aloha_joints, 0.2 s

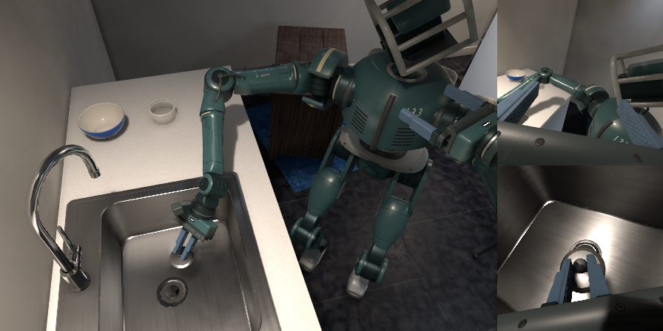R joints 99 48 -119 86 -127 42 71, 653 -326 885, 69 -9 -72, -15 -99 -2, 20. L joints 85 29 -24 88 -35 83 -23, 342 91 1368, -44 -90 -7, -90 44 3, 110. Torso joints 346. Camera 986 100 1835, -55 -35 -76, -53 85 0
[1.492, 0.503, -0.423, 1.539, -0.611, 1.453, -0.407, 1.00, 1.724, 0.839, -2.082, 1.496, -2.209, 0.728, 1.238, 0.18, 0.346]

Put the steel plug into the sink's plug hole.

[1.493, 0.502, -0.423, 1.537, -0.610, 1.454, -0.406, 1.00, 1.601, 0.722, -2.067, 1.296, -2.220, 0.638, 1.239, 0.00, 0.346]
